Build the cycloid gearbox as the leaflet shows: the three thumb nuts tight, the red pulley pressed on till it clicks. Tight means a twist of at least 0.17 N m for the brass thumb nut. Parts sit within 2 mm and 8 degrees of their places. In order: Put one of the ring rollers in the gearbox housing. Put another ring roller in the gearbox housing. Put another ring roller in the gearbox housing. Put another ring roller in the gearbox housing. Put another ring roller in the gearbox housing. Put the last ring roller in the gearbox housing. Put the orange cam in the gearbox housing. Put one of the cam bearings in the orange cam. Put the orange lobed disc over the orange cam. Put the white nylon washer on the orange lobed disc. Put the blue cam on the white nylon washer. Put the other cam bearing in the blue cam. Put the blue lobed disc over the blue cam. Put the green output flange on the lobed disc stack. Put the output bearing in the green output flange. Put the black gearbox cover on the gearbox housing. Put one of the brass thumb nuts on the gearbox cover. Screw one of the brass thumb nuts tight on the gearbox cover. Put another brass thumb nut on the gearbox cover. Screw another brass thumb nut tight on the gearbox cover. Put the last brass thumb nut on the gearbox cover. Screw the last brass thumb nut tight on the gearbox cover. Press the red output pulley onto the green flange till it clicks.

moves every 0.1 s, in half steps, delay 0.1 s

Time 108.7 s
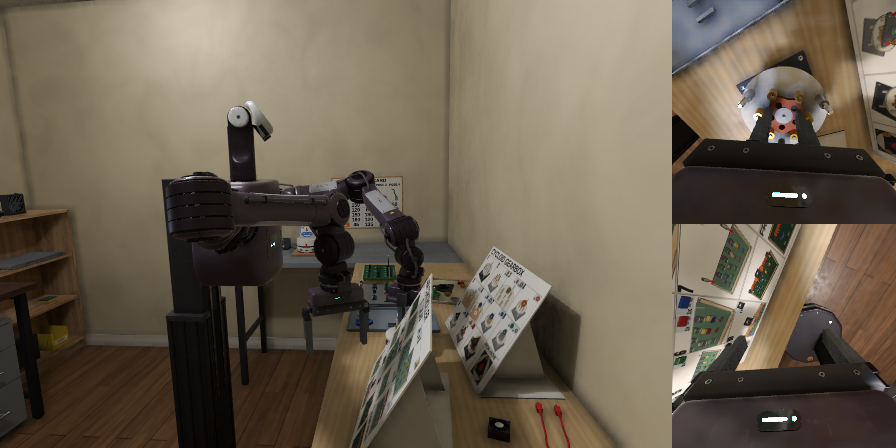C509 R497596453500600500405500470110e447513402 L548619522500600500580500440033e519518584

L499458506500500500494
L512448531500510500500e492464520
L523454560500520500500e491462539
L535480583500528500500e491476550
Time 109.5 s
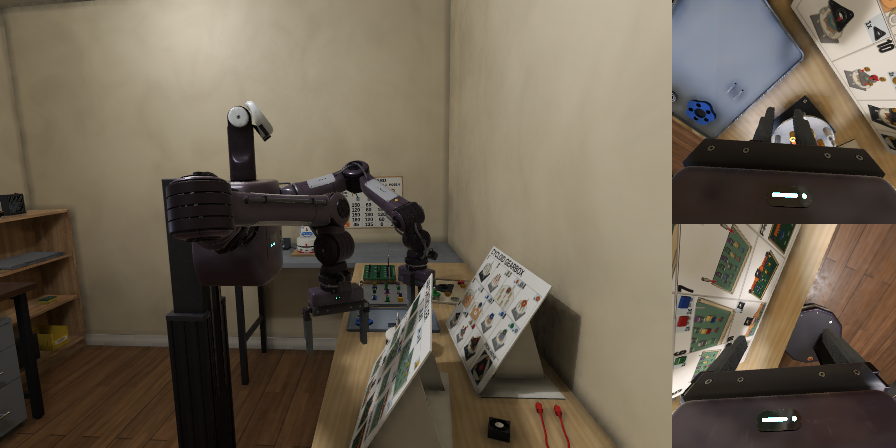C509 R497596453500600500405500470110e447513402 L559612548500600500558500418027e516510599

L544522604499536498500e495536555
L542524605499536498500e495536548
L541524603502536499500e496530532
L538522591502532499500e498530521
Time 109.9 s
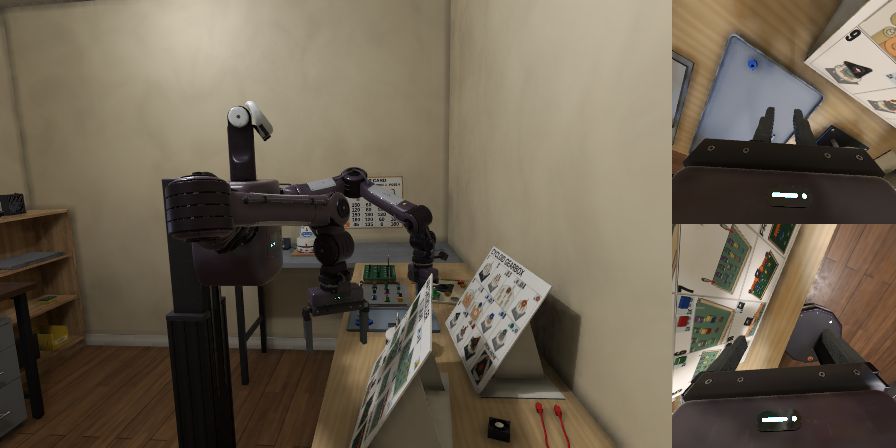C509 R497596453500600500405500470110e446513402 L569617571500600499533499406027e515516611

L532516576500526500500e499528516
L523510553500520500500e500520507
L513506535502512499500e501518504
L504502517502506499500
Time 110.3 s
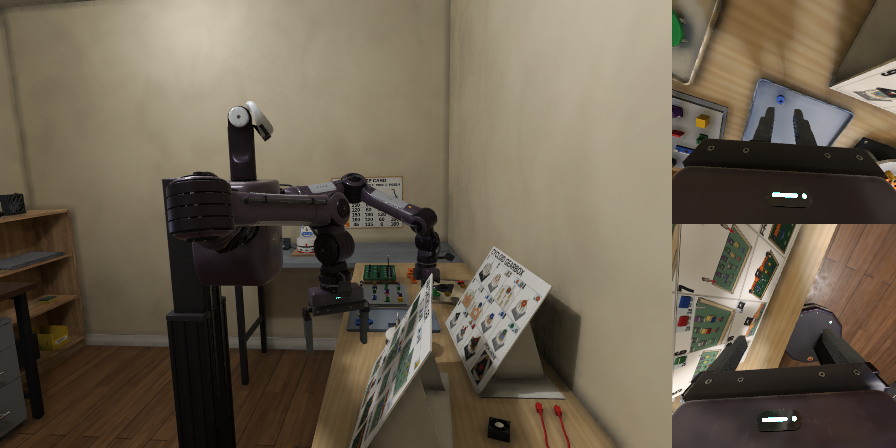C509 R497596453500600500405500470110e446513402 L576621585500600500516500401027e514521616

L499500506
hold
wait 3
L499498498
hold
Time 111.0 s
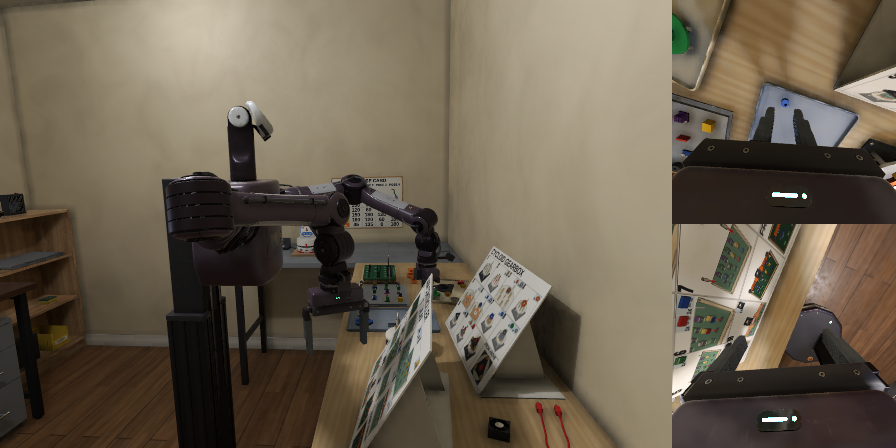C509 R497596453500600500405500470110e446513402 L576622587500600500514500401027e514522616

L497498500
hold
hold
L497514500
L497528500
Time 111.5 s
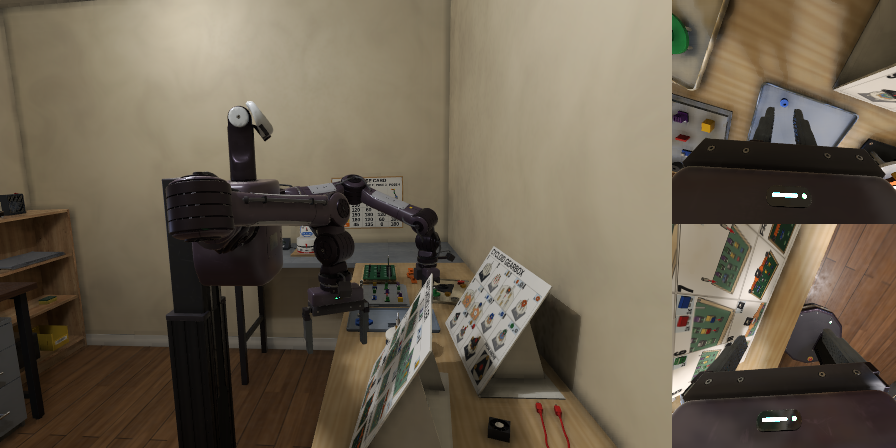C509 R497596453500600500405500470110e446513402 L576621586500600500514500401027e514522616

L498536501
L498536501
L497532502
L497524502499500498473
